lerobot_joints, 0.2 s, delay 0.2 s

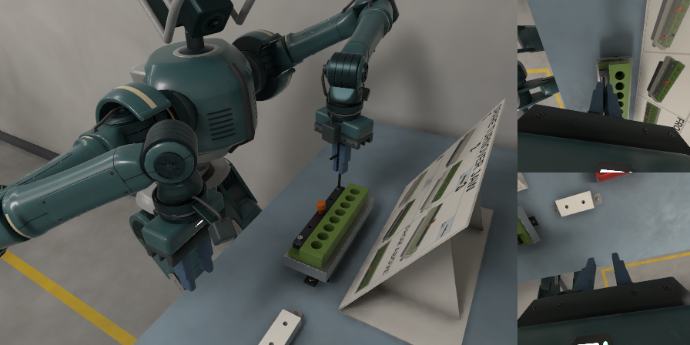R joints 98 87 -76 126 -76 108 -139, 311 -364 154, 0 0 -100, 1 -100 0, 30. L joints 117 19 -103 107 -66 81 -24, 369 25 138, -1 2 -100, 96 -29 -1, 5. Torso joints 331. Base. Camera 629 -627 586, -49 68 -55, 83 55 -6
{"right_j1.pos": 98.2, "right_j2.pos": 86.8, "right_j3.pos": -75.7, "right_j4.pos": 126.0, "right_j5.pos": -76.0, "right_j6.pos": 107.9, "right_j7.pos": -139.1, "right_grip.pos": 27, "left_j1.pos": 117.4, "left_j2.pos": 19.4, "left_j3.pos": -102.5, "left_j4.pos": 107.5, "left_j5.pos": -65.6, "left_j6.pos": 81.3, "left_j7.pos": -24.0, "left_grip.pos": 4, "t1.pos": 330.6, "forward.pos": 0.0, "left.pos": 0.0, "turn_left.pos": 0.0}

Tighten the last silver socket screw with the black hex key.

{"right_j1.pos": 98.2, "right_j2.pos": 86.8, "right_j3.pos": -75.6, "right_j4.pos": 125.9, "right_j5.pos": -75.9, "right_j6.pos": 108.1, "right_j7.pos": -139.1, "right_grip.pos": 27, "left_j1.pos": 111.9, "left_j2.pos": 20.2, "left_j3.pos": -96.6, "left_j4.pos": 107.5, "left_j5.pos": -69.5, "left_j6.pos": 85.9, "left_j7.pos": -74.0, "left_grip.pos": 0, "t1.pos": 329.5, "forward.pos": 0.0, "left.pos": -0.2, "turn_left.pos": 0.0}
